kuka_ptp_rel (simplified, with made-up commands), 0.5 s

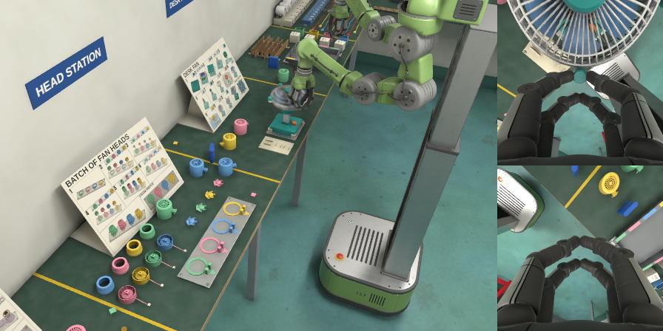R joints 40 4 69 45 106 164 111, 442 -498 301, 0 0 -100, 71 -70 0, 0, tips 19 -6 146, 18 7 146, -18 6 146, -18 -7 146. L joints -26 -19 77 45 133 130 -156, 452 14 190, 0 0 -100, -71 -70 0, 13, tips 18 14 146, 18 -15 145, -18 -5 146, -18 4 146. Torso joints 818. Base. Camera 70 1599 1197, 27 -72 -64, -93 -38 3

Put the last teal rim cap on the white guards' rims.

L: PTP_REL {A1 -0.12, A2 0.05, A3 -0.49, A4 0.17, A5 0.30, A6 -0.46, A7 0.42}
L: GRIP(0.0)
